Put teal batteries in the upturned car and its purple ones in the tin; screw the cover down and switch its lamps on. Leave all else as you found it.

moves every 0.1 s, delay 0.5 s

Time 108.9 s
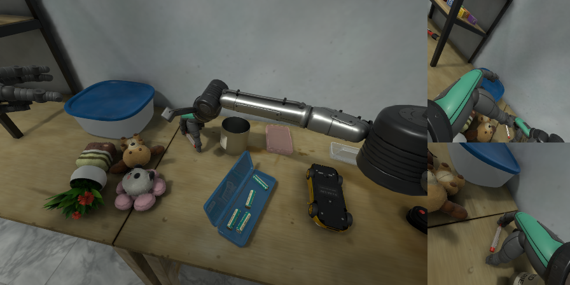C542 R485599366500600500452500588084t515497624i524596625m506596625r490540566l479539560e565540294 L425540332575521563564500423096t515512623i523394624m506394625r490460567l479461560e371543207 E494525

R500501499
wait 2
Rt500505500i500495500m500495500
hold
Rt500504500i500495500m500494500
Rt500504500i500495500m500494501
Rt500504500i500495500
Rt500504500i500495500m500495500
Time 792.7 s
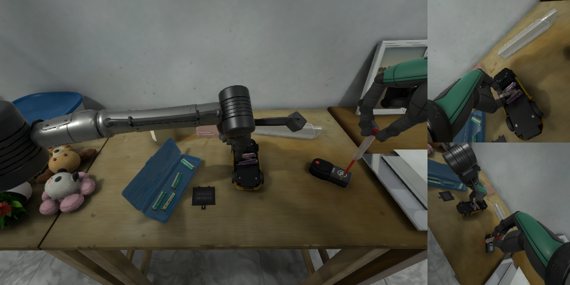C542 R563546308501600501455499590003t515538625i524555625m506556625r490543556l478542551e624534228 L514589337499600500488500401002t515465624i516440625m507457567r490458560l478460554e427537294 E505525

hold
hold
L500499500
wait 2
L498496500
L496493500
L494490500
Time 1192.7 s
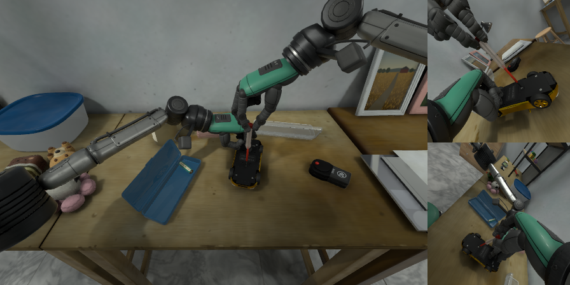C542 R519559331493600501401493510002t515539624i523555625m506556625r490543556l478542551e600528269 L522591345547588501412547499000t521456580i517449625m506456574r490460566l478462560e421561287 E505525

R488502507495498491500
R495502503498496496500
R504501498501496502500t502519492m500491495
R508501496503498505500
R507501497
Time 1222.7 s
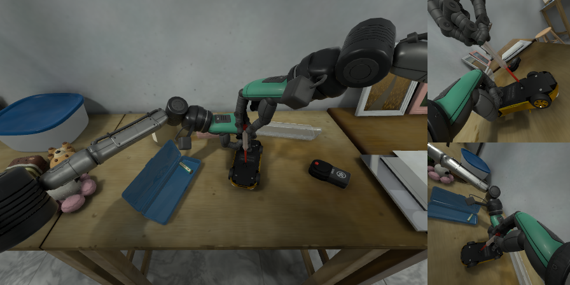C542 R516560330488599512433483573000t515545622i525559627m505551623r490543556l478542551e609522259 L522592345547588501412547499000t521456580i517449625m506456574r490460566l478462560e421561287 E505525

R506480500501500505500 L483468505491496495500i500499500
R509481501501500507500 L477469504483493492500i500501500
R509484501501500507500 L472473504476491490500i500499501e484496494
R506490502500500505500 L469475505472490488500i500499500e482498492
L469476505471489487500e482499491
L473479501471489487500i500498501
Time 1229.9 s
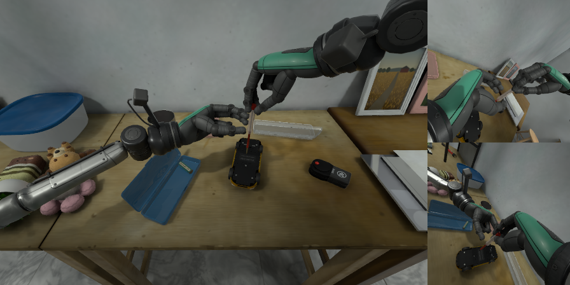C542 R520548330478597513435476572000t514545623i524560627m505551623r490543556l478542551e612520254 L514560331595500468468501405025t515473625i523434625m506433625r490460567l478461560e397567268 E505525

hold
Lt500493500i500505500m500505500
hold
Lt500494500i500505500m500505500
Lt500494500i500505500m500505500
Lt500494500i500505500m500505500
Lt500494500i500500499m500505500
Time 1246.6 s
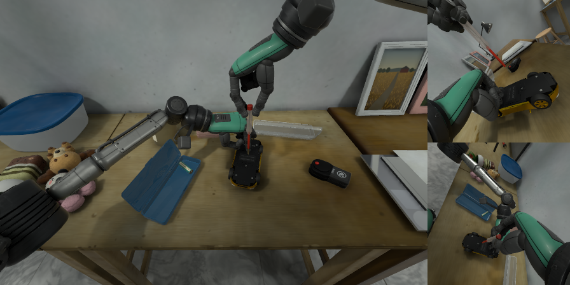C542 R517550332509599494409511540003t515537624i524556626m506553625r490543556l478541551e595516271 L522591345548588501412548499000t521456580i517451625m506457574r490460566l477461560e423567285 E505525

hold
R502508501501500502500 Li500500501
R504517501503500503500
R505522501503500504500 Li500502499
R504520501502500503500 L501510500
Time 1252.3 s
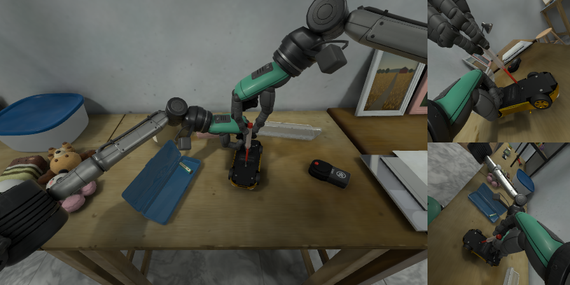C542 R518561333505600499401505514003t515537624i523557626m506553626r490543556l478541551e596525272 L522591345548588501412548499000t521456580i517453624m506457574r490460566l477461560e423567285 E505525

hold
R500502501
Rt502515494i498489495m500496498
Rt501514495i498489496m500497498 Li501506498
Rt502515494i498488495m500496498
Rt502517494i498487495m499495498 Li501505498
Rt502518493m499494497 Li501504498
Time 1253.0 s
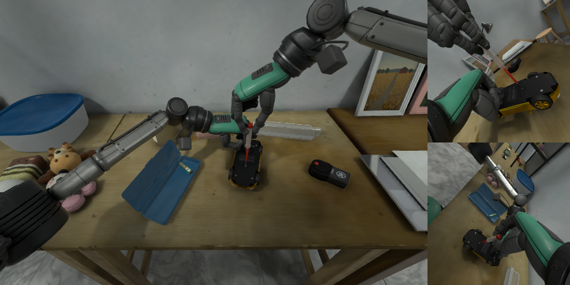C542 R518562333505600499401505514003t515537624i523557626m506553626r490543556l478541551e596525272 L522591345548588501412548499000t521456580i518454624m506457574r490460566l477461560e423567285 E505525

Li501503499
R499502502499500499500
R497502504498500497500 Li500503499
R496502505497503496500
R496502504497507497500 Li500503498
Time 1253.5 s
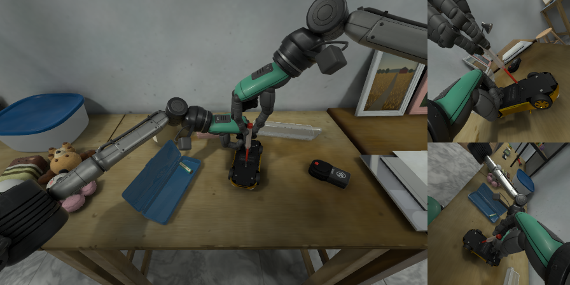C542 R518562333505600499401505514003t515537624i524556625m506553625r490543556l478541551e596525272 L522591345548588501412548499000t521456580i517453624m506457574r490460566l477461560e423567285 E505525

hold
R500502502499500499500 Li500502499
R505502497503497503500 Li500503498
R509502492508497508500 Li500502499
R511501491508500508500e527505481 Li500502499
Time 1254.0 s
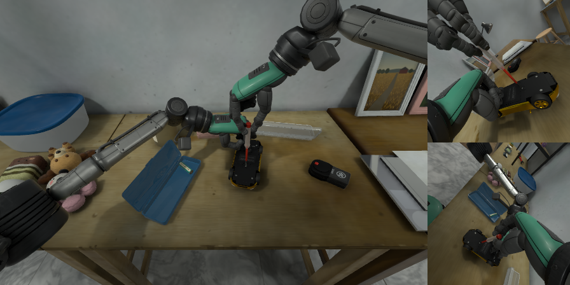C542 R517562334508600497402508515002t515538624i524556625m506553625r490543556l478541551e593524274 L522591345548588501412548499000t521456580i517452624m506457574r490460566l477461560e423567285 E505525

R506502495504503504500t504517493i496487494 Li500501499
R501502500501498501500
R499501502500490500500 Li500500499
R500501502500490500500 Li500499500
R500502501500497500500
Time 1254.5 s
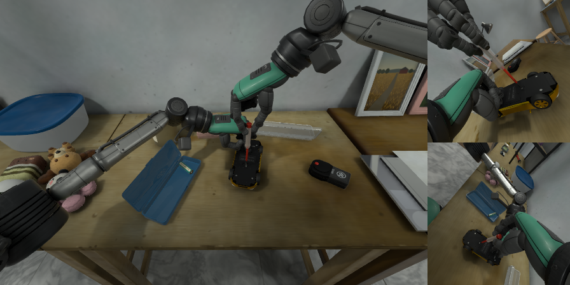C542 R518562333504600500402504518002t514538624i524556625m506553625r490543556l478541551e597525271 L522591345548587501413548499000t521456580i517453624m506457574r490460566l477461560e423567285 E505525

R496502505496501496500t503515495i498487495m500496499 Li500498500
R491502511492501491500t503518494m500495498 Li499498500
R490502511492499491500 Li499497500
R494502506496498495500 Li499497500
R500502502499500499500i498486494 Li499497500
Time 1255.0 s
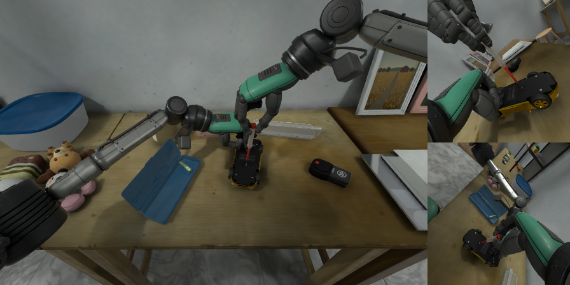C542 R519561331500600504401499510002t515537624i523556625m506553625r490543556l478541551e600526269 L522591345548588501412548499000t521456580i517453624m506457574r490460566l477461560e423566285 E505525

R502502501500504500500 Li499497500
R503502499502505502500
R505501497504503504500 Li499496501
R506501496504501504500
hold
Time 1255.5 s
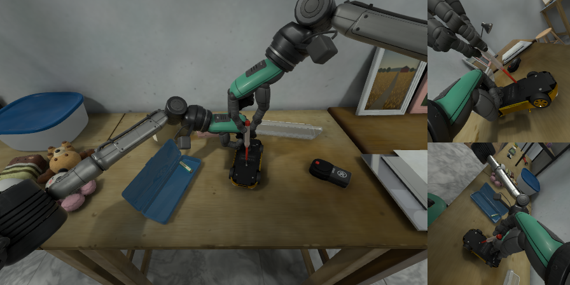C542 R517561334509599496401510510002t515537624i523556625m506553625r490543556l478541551e591523275 L522591345548588501412548499000t521456580i517451625m506457574r490460566l477461560e423566285 E505525

Li499496500
Rt504517494
Rt504515495i496488495m500496498r500500499
hold
Rt503513496i496489496
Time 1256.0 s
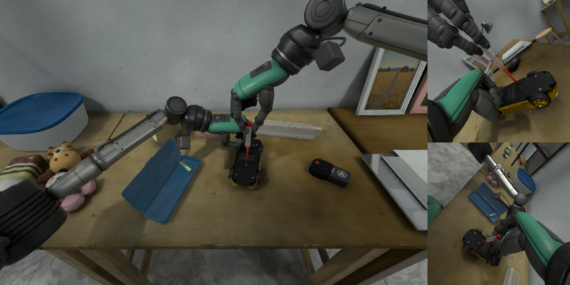C542 R518561333505600499401505514002t515538624i525555625m506553626r490543556l478541551e596524272 L522591345548588501412548499000t521456580i517450625m506457574r490460566l477461560e423566285 E505525

Rt504514495 Li499496501
Rt504516494i497488495
Rt503515494i498488495 Li499496501
Li499495501
Rt503512496i498489496m500497499
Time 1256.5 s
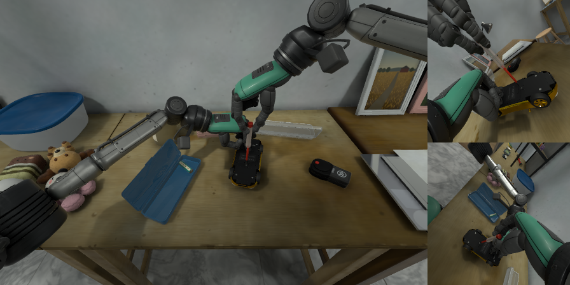C542 R518561332505600500401505515002t515537624i524556625m506553625r490543556l478541551e596524272 L522591345548588501412548499000t521456580i517450625m506457574r490460566l477461560e423566285 E505525

Rt503514495i497489495
hold
R500502502
R500503502
R500504501
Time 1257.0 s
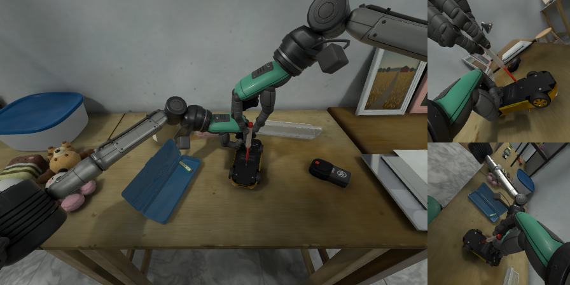C542 R518561332505600500401505514002t515537624i524556625m506553625r490543556l478541551e596525272 L522591345548588501412548499000t521456580i517449625m506457574r490460566l477461560e423566285 E505525

R501505501t503516494i498487495m499495498
R501506501t503519493m499494497 Li499496501
Rt504521492i497485494m499493497
R501507501 Li499497500
Rm500494497
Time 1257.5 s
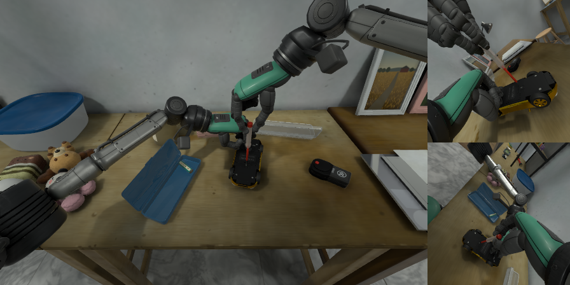C542 R518561333505600500401505515003t515537624i523556625m507553626r490543556l478541551e596525272 L521591345548588501412548499000t521456580i517449625m506457574r490460566l477461560e423566285 E505525

hold
hold
hold
hold
hold
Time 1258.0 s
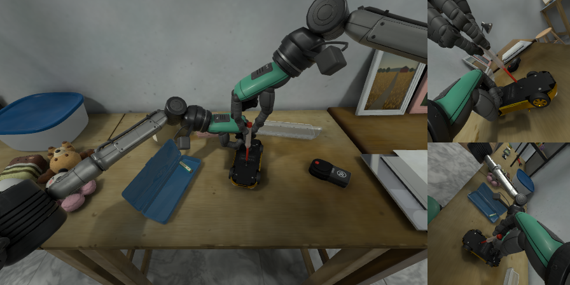C542 R518562333505600500401504515001t515538624i523556625m505552625r490543556l478541551e596525272 L521591345548588501412548499000t521456580i517449626m506457574r490460566l477461560e423566285 E505525

hold
R502508501
R502508501499502500500
R502508501499505500500e504499497
R502508501500508500500e506497495
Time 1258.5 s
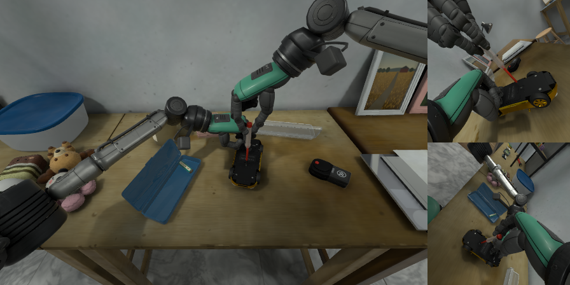C542 R518562333504600500401504515002t515537624i523556625m506552625r490543556l478541551e596525272 L522591345548588501412548499000t521456580i517449625m506457574r490460566l477461560e423566285 E505525

R502508501500511500500 Li499498500
R503508500500514500500
R503508500501517501500
R502508500501516501500
R502508500500514500500
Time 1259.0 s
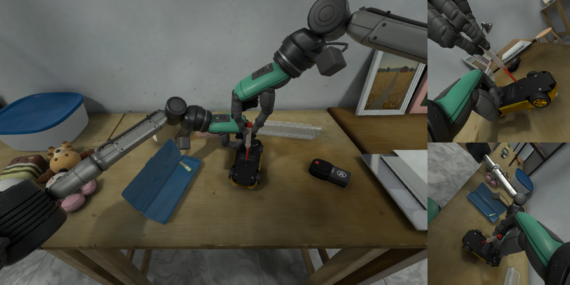C542 R518562333504600500402504518002t515537624i523556625m506552625r490543556l478541551e597525271 L522591345548588501412548499000t521456580i517449625m506457574r490460566l477461560e423566285 E505525

R502508500500510500500
R502508500500508500500
hold
hold
Rt508520492m500492496 Li499497500
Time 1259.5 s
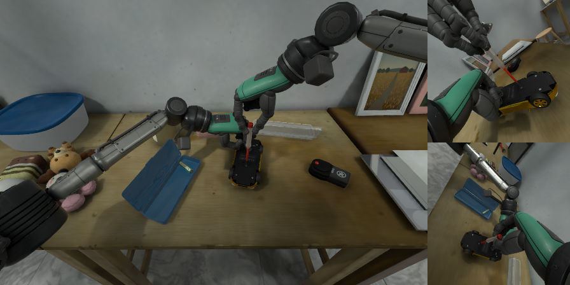C542 R518562332503600502409502540001t514538624i523555625m506553625r490543556l478541551e601523268 L522591345548588501412548499000t521456580i517450625m506457574r490460566l477461560e423567285 E505525

hold
hold
hold
hold
hold
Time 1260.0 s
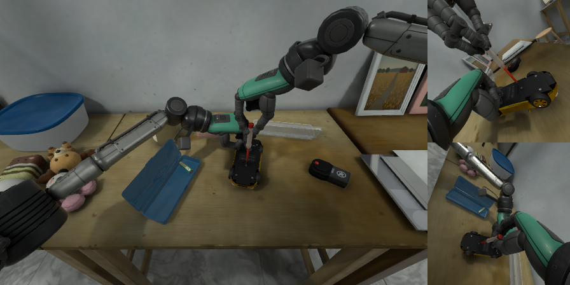C542 R518562332502600502414501550001t513538624i523554625m506553625r490543556l478541551e603522266 L522591345548588501412548499000t521456580i517450625m506457574r490460566l477461560e423567285 E505525

hold
R501509501
R501509501499502499500t509520492
R501509500499505499500
R501509500499508499500e501495498
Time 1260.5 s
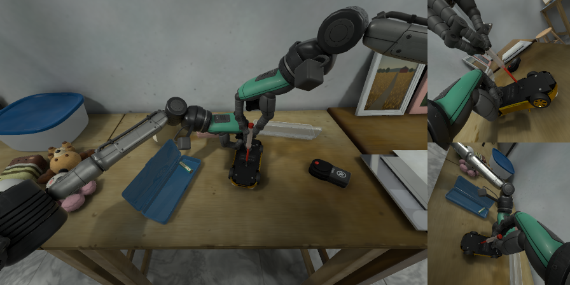C542 R519562332502600502414501550001t513538623i523554625m506553625r490543556l478541551e603522266 L522591345548588501412548499000t521456580i517450625m506457574r490460566l477461560e423567285 E505525

R501509500499511500500
R501509500499512500500
R501509500499512499500
R502509500499510499500
R501509500499507499500t511520492m499491496
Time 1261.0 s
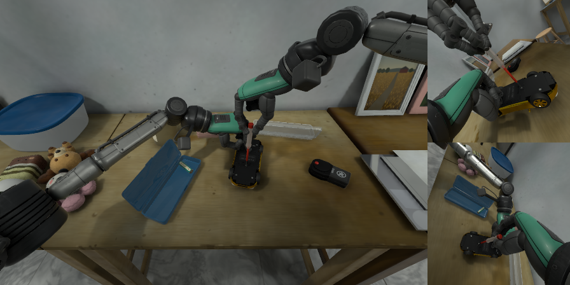C542 R518562332503600503415501553001t513538623i523554625m507553625r490543556l478541551e603522266 L522591345548588501412548499000t521456580i517449625m506457574r490460566l477461560e423567285 E505525

Rt503521492i498490496m499490495
R501509501499502499500
hold
hold
hold
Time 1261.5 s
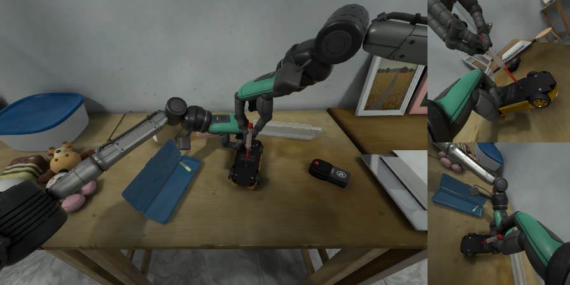C542 R518562332503600503426500567001t514538623i524555625m507553625r490543556l478541551e603519265 L522591345548588501412548499000t521456580i517449625m506457574r490460566l477461560e423567285 E505525

hold
R502507501t504518493m499493496
R502504501
R502502501t504517493
R501501501
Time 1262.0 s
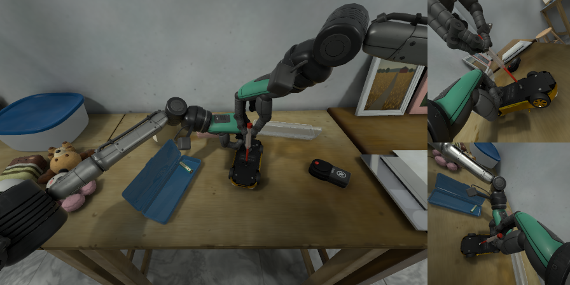C542 R518562332503600503429500570000t513540623i525556625m506551624r490543556l478541551e603518265 L522591345548588501412548499000t521456580i517449625m506457574r490460566l477461560e423567285 E505525

R501500501t505516494i496488495m500494497
R501499501
Rt504510497i497491497m500497499 Li500498500
Rm500498499
Ri498489496
hold
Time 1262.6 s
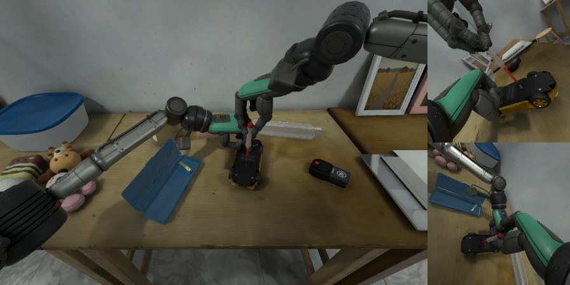C542 R518562331504600502429501570000t513540623i525556625m505551624r490543556l478541551e603518265 L522591345548588501412548499000t521456580i517449625m506457574r490460566l477461560e423566285 E505525

Li499497500
hold
hold
hold
R500502501
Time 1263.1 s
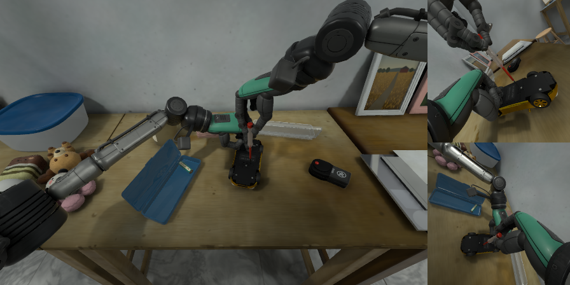C542 R519561331504600502429501570000t514540623i524557626m505550624r490543556l478541551e603518264 L522591345548588501412548499000t521456580i517450625m506457574r490460566l477461560e423566285 E505525

Rm501499499
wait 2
R502500501498484503500
R503499502497467505500t502510496i496488495m500499500
R504500504496459507500t502511496m500498500
R502500504496460506500t503513495i496487494m500498499e486517515
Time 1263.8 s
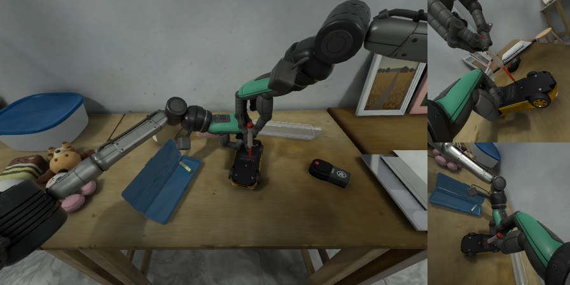C542 R519561331504600502429501570000t514540623i525557626m506551624r490543556l478541551e603518265 L522591345548588501412548499000t521456580i517450625m506457574r490460566l477461560e423566285 E505525

R501500502497474505500t503515494i497486494m500497499
R500500501499489502500t503516493
Rt503516494i496485494
R501501501500500500500t503509497i496488495m500499500
hold
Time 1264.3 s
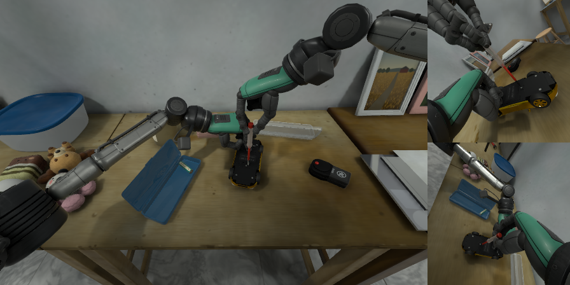C542 R519561332498600499409499541000t514539623i524557626m506551624r490543556l478541551e602524266 L522591345548588501412548499000t521456580i517450625m506457574r490460566l477461560e423566285 E505525

R500501502i497488496
R500501504i497488495m500501500
R499502505
R499502505
hold
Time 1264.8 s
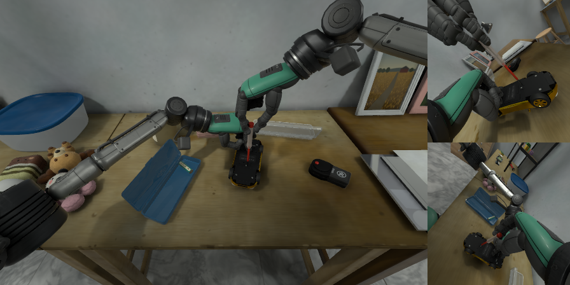C542 R519561332495600496402496519000t514540623i524557626m506550625r490543556l478541551e599526269 L522591345548588501412548499000t521456580i517449625m506457574r490460566l477461560e423566285 E505525

R500501502
hold
hold
R501501500500502500500
R501501499500504500500
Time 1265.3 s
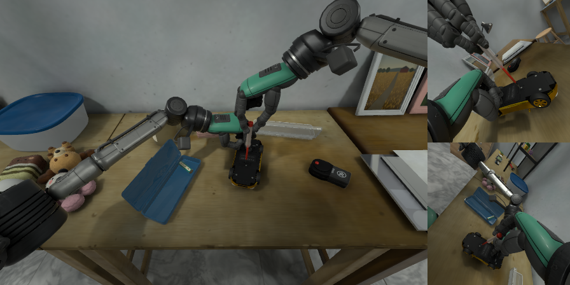C542 R519561333495600496402496519000t514539623i524557626m506551624r490543556l478541551e599527270 L522591345548588501412548499000t521456580i517449625m506457574r490460566l477461560e423566285 E505525

R502500498500505500500
R501500499500504500500
R501500500500503500500t501510497i497487495
hold
hold
hold
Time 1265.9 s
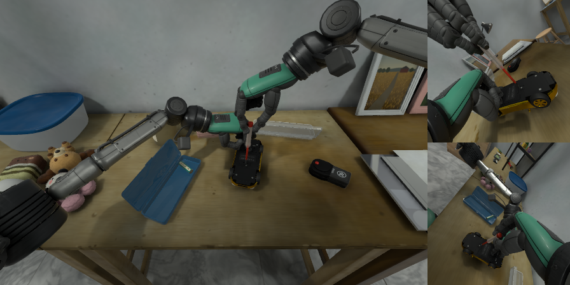C542 R519561333495600496403496522000t514539623i524557626m506551624r490543556l478541551e599527270 L522591345548588501412548499000t521456580i517449625m506457574r490460566l477461560e423566285 E505525

R501500501 Li500498500
hold
hold
hold
R501501501
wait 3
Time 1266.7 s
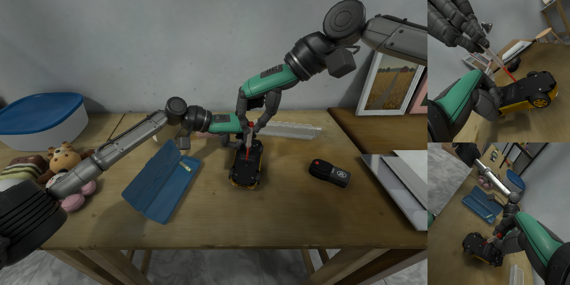C542 R519561332495600497403496526000t513540624i524557626m506551625r490543556l478541551e600526268 L522591345548588501412548499000t521456580i517449625m506457574r490460566l477461560e423566285 E505525

R500501501499503500500
R500501501499505500500
R500501501500504500500 Li499498500
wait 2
R501501501
R501502501
hold
Rt502510496m501499500
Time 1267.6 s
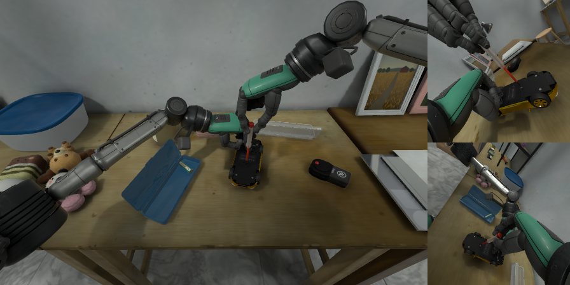C542 R519561332495600496405496530000t513540624i524557626m506551625r490543556l478541551e601526268 L522591345548588501412548499000t521456580i517449625m506457574r490460566l477461560e423566285 E505525

R500503501t502512495i497486494
Rt502510496i497487495
Rt502513495
Rt502515494i497486494m500499499
R499502502499500498500t502516494
R496502504497501495500
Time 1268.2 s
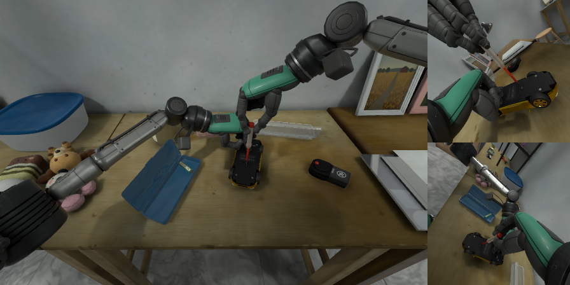C542 R519562332495600497405496530000t514539623i524557626m506551625r490543556l478541551e601526268 L522591345548588501412548499000t521456580i517449625m506457574r490460566l477461560e423566285 E505525

R494502505496499495500i496486494m500498499
R496502504497495497500
R499502502499494499500t502513496i497487495m500499500
R500502501500496500500t503515494i497485494m500498499
R504502499502498503500
R511502495505500509500i496484493e521507484
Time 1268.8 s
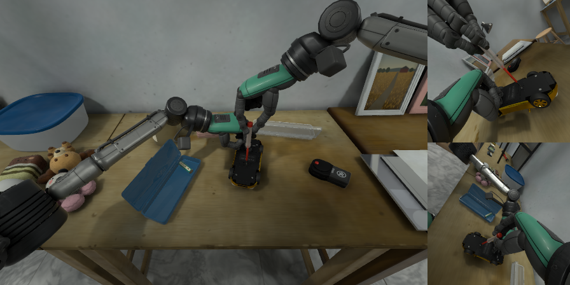C542 R518562333498600495405500531000t513540623i524556625m506551624r490543556l478541551e600525269 L522591345548588501412548499000t521456580i517450625m506457574r490460566l477461560e423566285 E505525

R514502493506504510500
R510502495503510507500
R503502499500511503500
R500502501499507501500
R496502503498503497500
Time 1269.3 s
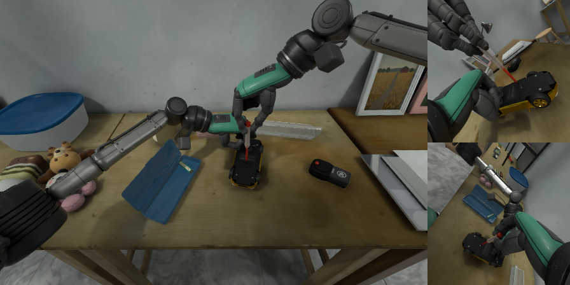C542 R518562333497600495403499524000t513540623i524557625m506551624r490543556l478541551e597526271 L522591345548588501412548499000t521456580i517449625m506457574r490460566l477461560e423566285 E505525

R490502507495501491500
R488502509494496489500
R492502506496489493500
R498502503498488498500 Li499497500
hold
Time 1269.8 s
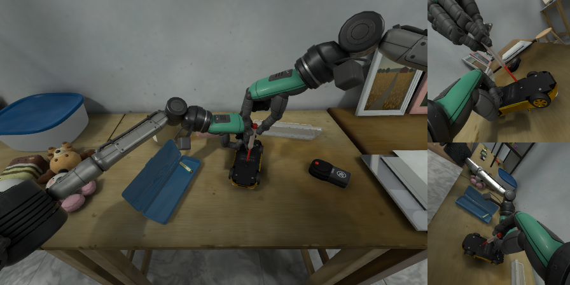C542 R521562331489599500407490536000t513540623i525556625m506551624r490543556l478541551e606527264 L522591345548588501412548499000t521456580i517449625m506457574r490460566l477461560e423566285 E505525

R504502499501497503500
R511502495505499509500
R513502493506504510500
R510502495504511507500e522502480
R503502499501511503500 Li500498500
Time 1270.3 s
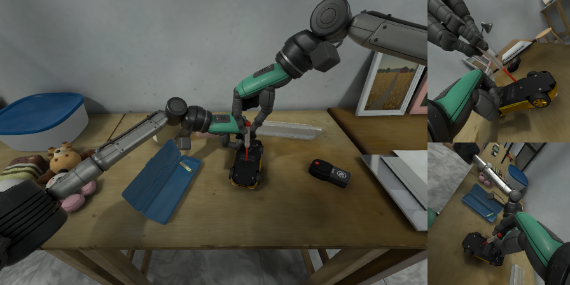C542 R518562333500600493403502526000t513540623i525556625m506551624r490543556l478541551e597525271 L522591345548588501412548499000t521456580i517449625m506457574r490460566l477461560e423567285 E505525

R500502501499507501500
R496502503497502497500t503511496i496487495m500499500
R490502507495500491500t504513495i496486494m500498500
R488502509494498489500t504514495i496485494
R492502506496495493500
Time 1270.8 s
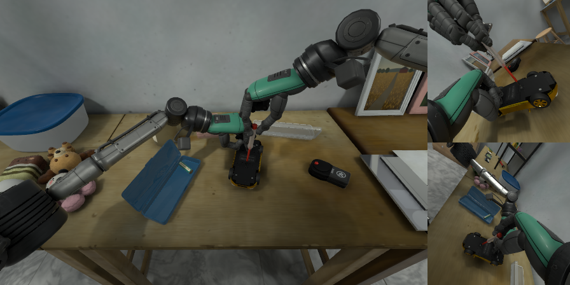C542 R521562331489599500406490533000t513540623i525556625m506551624r490543556l478541551e604528265 L522592345548588501412548499000t521456580i517449625m506457574r490460566l477461560e423567285 E505525

R500502501499494500500
R507502497502496504500
R508502497503499505500
hold
R501502501 Li499498500
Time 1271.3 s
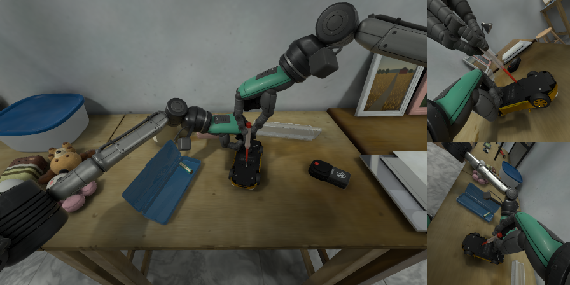C542 R518562333499600494406501535000t513540623i524557625m506550625r490543556l478541551e600525269 L522592345548588501412548499000t521456580i517449625m506457574r490460566l477461560e423567285 E505525

hold
R501502501
hold
R500502501
R497502503498500497500
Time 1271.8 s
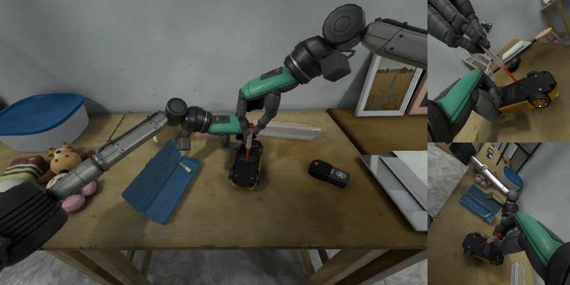C542 R519562332495600497405496531000t514540623i524557626m506550625r490543556l478541551e601527268 L522592345548588501412548499000t521456580i517449625m506457574r490460566l477461560e423567285 E505525

R495502505497500495500
R495502504497498495500
R498502503499496498500
R500502502500496500500
R502502500500498501500
R507502496503499506500
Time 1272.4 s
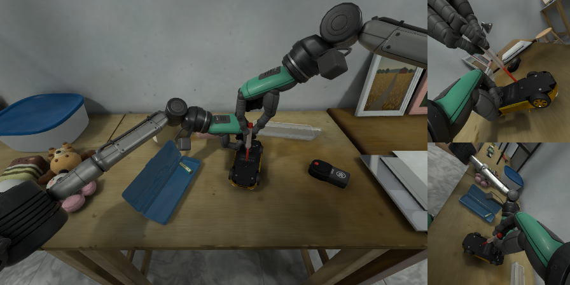C542 R518562333497600495405499531000t514540623i524557626m506550625r490543556l478541551e600526269 L522592345548588501412548499000t521456580i517449625m506457574r490460566l477461560e423567285 E505525

R513502493506501510500e526508479
R512502494505505509500
R507502498502508504500
hold
R499502502499502499500
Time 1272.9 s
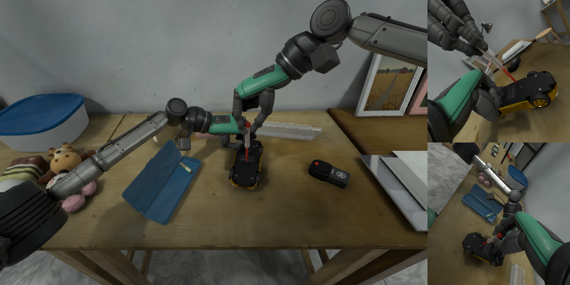C542 R518562333499600494404501527000t514540623i524557626m506550625r490543556l478541551e597526271 L522592345548588501412548499000t521456580i517449625m506457574r490460566l477461560e423567285 E505525

R493502505496501494500
R488502509494500490500
R489502508495498491500
R496502504497496496500
R504502499501496502500
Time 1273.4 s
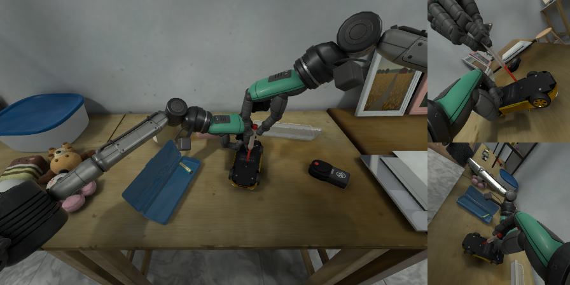C542 R521562332490599500406490534000t514540623i524557626m506550625r490543556l478541551e605528264 L522592345548588501412548499000t521456580i517449625m506457574r490460566l477461560e423567285 E505525

R508502497503498505500
R507502498503500505500
R503502499501500502500
hold
R500502501
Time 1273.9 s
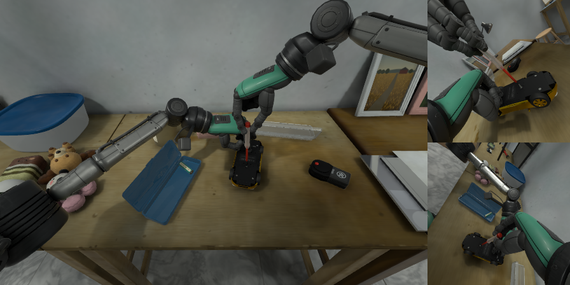C542 R518562333500600493405502531000t514540623i524557626m506550625r490543556l478541551e598525271 L522592345548588501412548499000t521456580i517449625m506457574r490460566l477461560e423567285 E505525

hold
hold
R499502503498500498500
R497502505497499496500
R496502505497495496500
